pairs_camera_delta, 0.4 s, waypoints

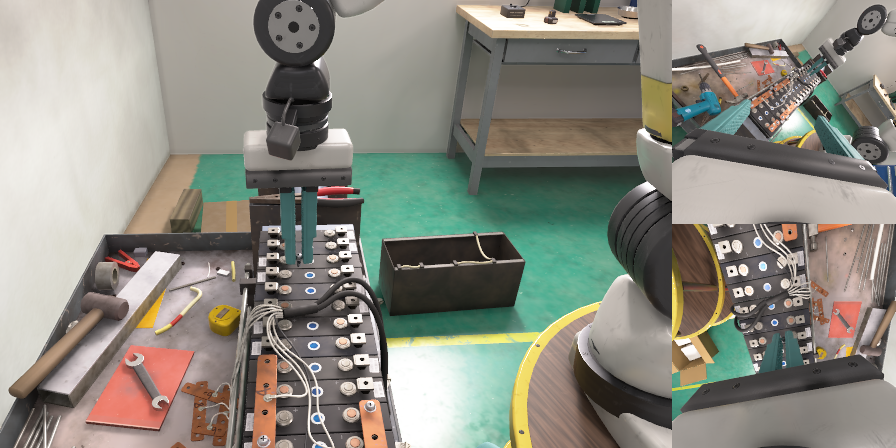R -44 31 639, -3 85 52, -99 4 -13, 8. L 24 141 206, -25 7 97, 76 -60 24, 110. Camera 1392, 3 -85 -52

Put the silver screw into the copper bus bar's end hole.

R: position x=-16 y=+33 z=-99 rotation rx=+1.0 ry=-22.4 rz=-13.9 grip=-8 | L: position x=+0 y=+0 z=+0 rotation rx=+0.0 ry=+0.0 rz=+0.0
